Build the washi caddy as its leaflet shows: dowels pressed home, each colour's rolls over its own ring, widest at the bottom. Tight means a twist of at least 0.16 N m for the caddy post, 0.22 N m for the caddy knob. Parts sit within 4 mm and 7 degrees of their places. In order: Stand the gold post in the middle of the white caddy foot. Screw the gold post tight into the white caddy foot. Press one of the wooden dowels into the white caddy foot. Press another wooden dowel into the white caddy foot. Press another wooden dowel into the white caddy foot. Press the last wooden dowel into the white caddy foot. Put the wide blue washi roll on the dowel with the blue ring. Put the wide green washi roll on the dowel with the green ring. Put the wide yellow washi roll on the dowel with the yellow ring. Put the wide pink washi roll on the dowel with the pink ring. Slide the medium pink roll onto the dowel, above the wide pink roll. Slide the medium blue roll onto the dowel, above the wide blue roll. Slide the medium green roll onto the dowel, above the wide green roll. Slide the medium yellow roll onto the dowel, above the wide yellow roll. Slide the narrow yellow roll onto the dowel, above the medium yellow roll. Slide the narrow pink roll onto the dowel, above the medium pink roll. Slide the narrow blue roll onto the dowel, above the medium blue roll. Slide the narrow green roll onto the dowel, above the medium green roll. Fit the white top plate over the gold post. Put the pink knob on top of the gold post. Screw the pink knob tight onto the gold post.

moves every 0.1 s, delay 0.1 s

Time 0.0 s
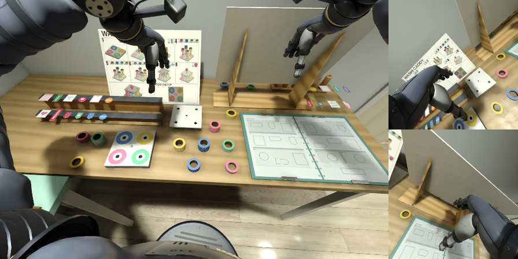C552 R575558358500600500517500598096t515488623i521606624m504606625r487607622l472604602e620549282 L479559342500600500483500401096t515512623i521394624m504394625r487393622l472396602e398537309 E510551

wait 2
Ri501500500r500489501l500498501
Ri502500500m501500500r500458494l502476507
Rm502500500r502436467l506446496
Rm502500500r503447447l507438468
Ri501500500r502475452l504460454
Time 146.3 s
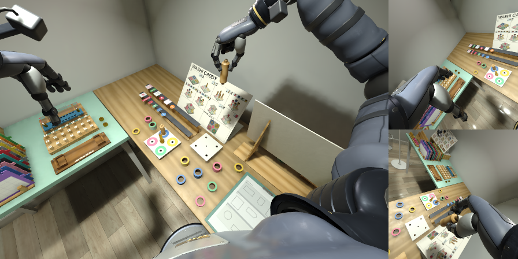C552 R528565363500600500404500529016t515532624i524563625m507564625r490543556l478542551e610550316 L426560315500600500534500406096t515512623i521394624m504394625r487393622l472396602e373538246 E480552

hold
hold
R498500500
R492504500
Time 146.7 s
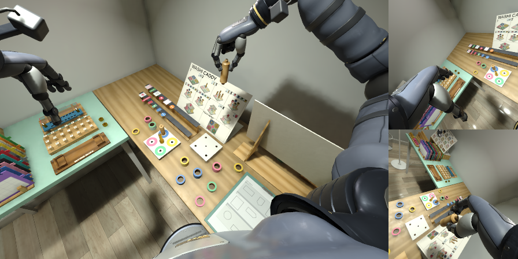C552 R528565363500600500404500529016t515532624i524563625m507564625r490543556l478542551e610550316 L426560315500600500534500406096t515512623i521394624m504394625r487393622l472396602e373538246 E480552

R483510501
R470519503
R459526504
R453530504
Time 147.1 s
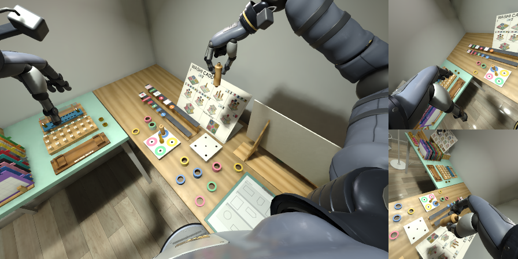C552 R518571364500600500404500529016t515532624i524563625m507564625r490543556l478542551e603552321 L426560315500600500534500406096t515512623i521394624m504394625r487393622l472396602e373538246 E480552

R451531504
R450533503e467509519
R451534503e466510517
R453535503e465513515
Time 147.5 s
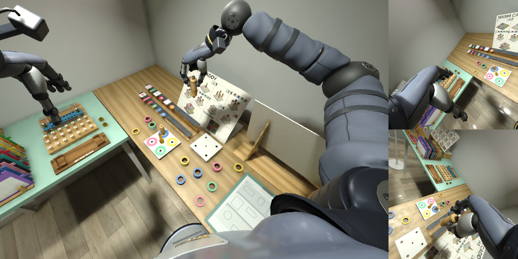C552 R500584365500600499404501529016t515532624i524563625m507564625r490543556l478542551e593556328 L426560315500600500534500406096t515512623i521394624m504394625r487393622l472396602e373538246 E480552

R453536502e464514513
R453537502
R454538501
R455539501
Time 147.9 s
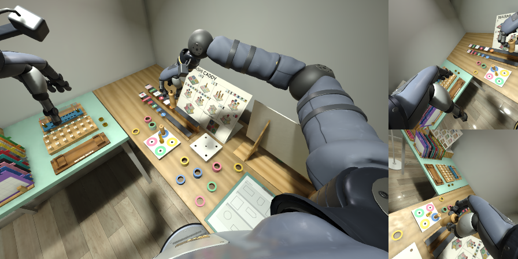C552 R477602367500600499404501529016t515532624i524563625m507564625r490543556l478542551e572564335 L426560315500600500534500406096t515512623i521394624m504394625r487393622l472396602e373538246 E480552

R456540500t504525490
R458542499
R460543499
R463544499e462518495
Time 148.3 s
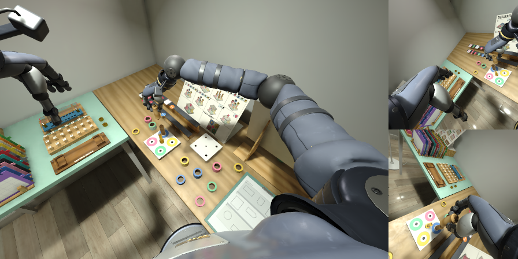C552 R460617366500600499404501529016t516532624i524563625m507564625r490543556l478542551e558570335 L426560315500600500534500406096t515512623i521394624m504394625r487393622l472396602e373538246 E480552

R467544498e464517493
R476538498
R486529499
R495515500
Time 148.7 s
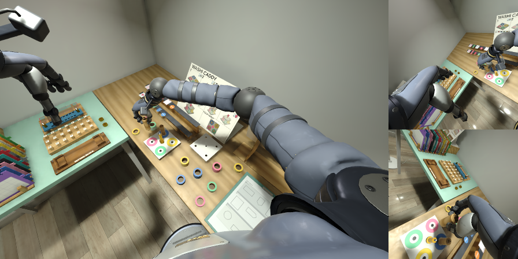C552 R446636365500600499404501529016t516532624i524563625m507564625r490543556l478542551e543578332 L426560315500600500534500406096t515512623i521394624m504394625r487393622l472396602e373538246 E480552

R500505500
hold
hold
hold
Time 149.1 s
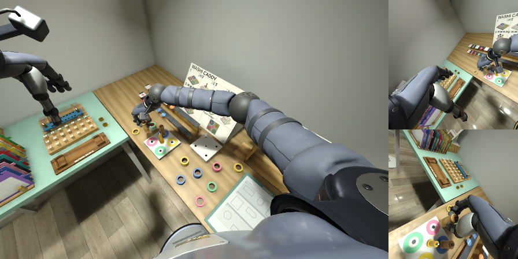C552 R444640365500600500404500529016t516532624i524563625m507564625r490543556l478542551e541580331 L426560315500600500534500406096t515512623i521394624m504394625r487393622l472396602e373538246 E480552

hold
hold
R499499500
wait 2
R500500500
hold
R501507501
R502519501
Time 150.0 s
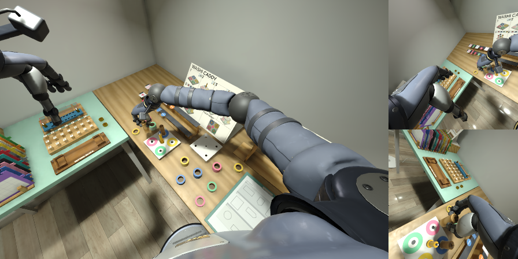C552 R444640366500600500404500529016t516532624i524563625m507564625r490543556l478542551e541580331 L426560315500600500534500406096t515512623i521394624m504394625r487393622l472396602e373538246 E480552

R501530501
R500535501
R501534501
R500530500501500500500
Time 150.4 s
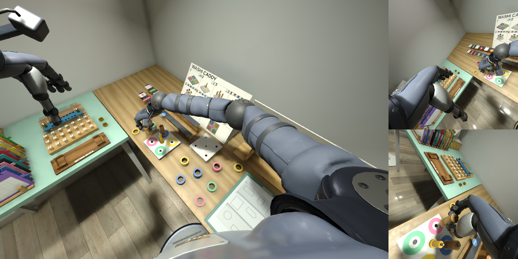C552 R444652366500600500404500529016t516532624i524563625m507564625r490543556l478542551e538586328 L426560315500600500534500406096t515512623i521394624m504394625r487393622l472396602e373538246 E480552

R500522500
R500510499
hold
hold
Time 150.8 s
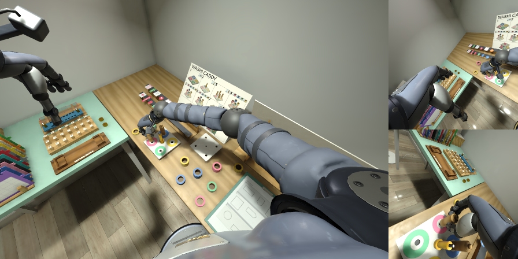C552 R444661366500600500404500529016t516532624i524563625m507564625r490543556l478542551e535591325 L426560315500600500534500406096t515512623i521394624m504394625r487393622l472396602e373538246 E480552

hold
R501501500
R501503500
R500505500
R500505499
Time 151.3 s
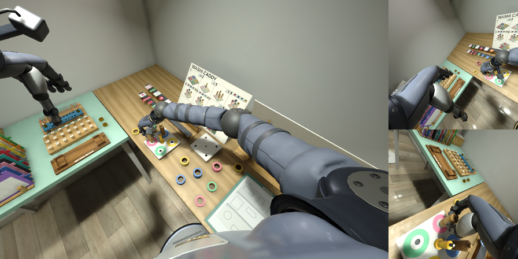C552 R444662366500600501404500529016t516532624i524563625m507564625r490543556l478542551e535591325 L426560315500600500534500406096t515512623i521394624m504394625r487393622l472396602e373538246 E480552

R500505499
R500504500
hold
hold
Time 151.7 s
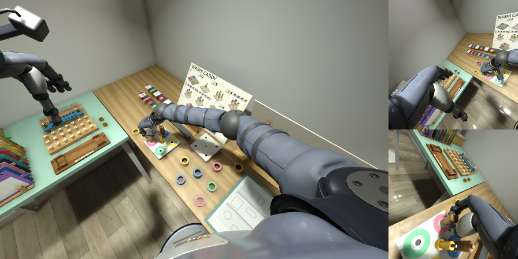C552 R444663366500600501404500529016t516532624i524563625m507564625r490543556l478542551e534592325 L426560315500600500534500406096t515512623i521394624m504394625r487393622l472396602e373538246 E480552

hold
R501505500499500500500
R501508499
R501510499
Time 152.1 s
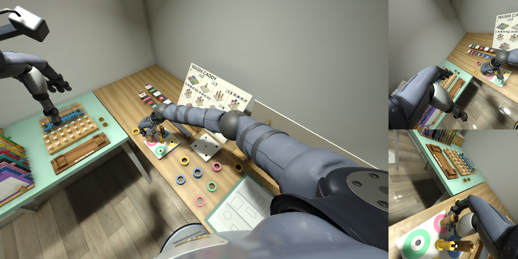C552 R444664366499600500404499529016t516532624i524563625m507564625r490543556l478542551e534592324 L426560315500600500534500406096t515512623i521394624m504394625r487393622l472396602e373538246 E480552

R502511499
R502513499
R503515499
Rt502526490i498487496
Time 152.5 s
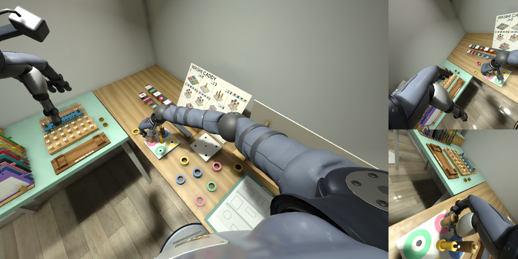C552 R444666367499600500404499529016t516532624i524562625m507563624r490543556l478542551e533593324 L426560315500600500534500406096t515512623i521394624m504394625r487393622l472396602e373538247 E480552

hold
Rm499488495
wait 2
R502507500e498498502
R501504500t502521493i498491497m499491497e499497502
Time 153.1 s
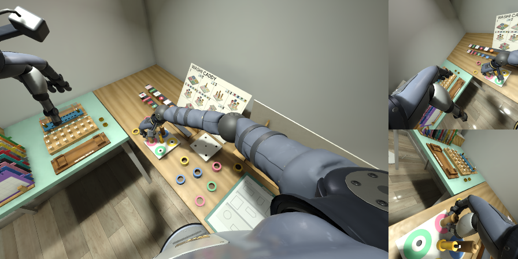C552 R444666367499600500404499529016t516532624i524562625m507563624r490543556l478542551e533593324 L426560315500600500534500406096t515512623i521394624m504394625r487393622l472396602e373538247 E480552

R501503500t500507498i499497499m500497499
Rt500499500i500501500m500501500
Rt500498500i500502500m501502500
Rt500497500i500503500m500503500
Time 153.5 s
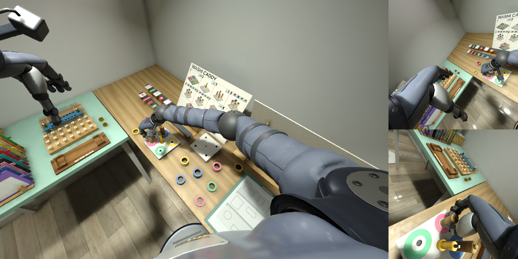C552 R444666366499600500404499529018t516530624i524563625m506564624r490543556l478542551e533592324 L426560315500600500534500406096t515512623i521394624m504394625r487393622l472396602e373538246 E480552

Rt500496500i500504500m500504500
Rt500493500i500507500m500507500r500498504l501499503
Ri500505500r500499504l500499503
Rm500502500r500498507l501498506
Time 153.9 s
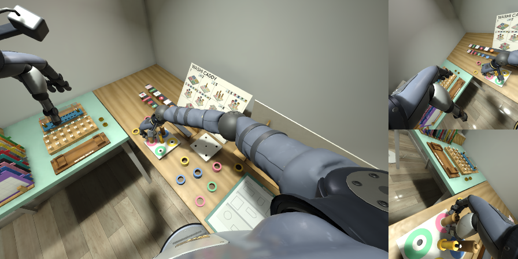C552 R444667366500600500404500529028t516526624i524568625m507569625r490543556l478541551e533592324 L426560315500600500534500406096t515512623i521394624m504394625r487393622l472396602e373538246 E480552

Ri499501500l500499503
Rr500500504
Rr500500502l500500502
Rr500500502
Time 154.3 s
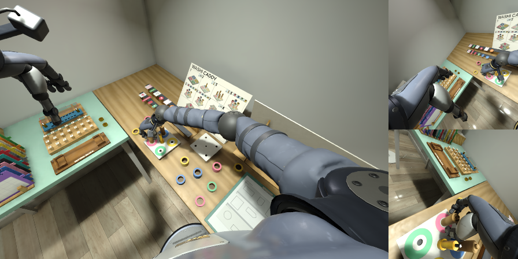C552 R444666366500600500404500529034t515522624i524571625m507571625r490541563l478539556e533592324 L426560315500600500534500406096t515512623i521394624m504394625r487393622l472396602e373538246 E480552

hold
Rr500500502l501500502
R500498500
R500486500
R501471501
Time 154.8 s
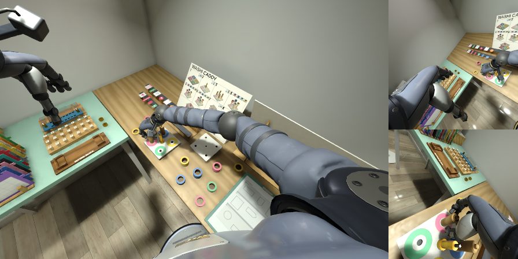C552 R444664366500600500404500529034t515522624i523571625m507571625r490541566l479539559e535591325 L426560315500600500534500406096t515512623i521394624m504394625r487393622l472396602e373538246 E480552

R504455503r500499500
R507445506
R512441509e520470517
R518442510
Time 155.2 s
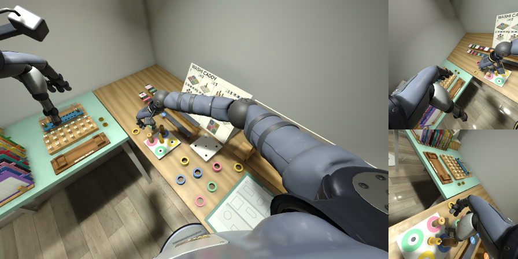C552 R447642368500600500404500529034t515522624i523571625m507571625r490540566l479539559e543581331 L426560315500600500534500406096t515512623i521394624m504394625r487393622l472396602e373538246 E480552

R526445508
R533449505
R540453502
R544455500
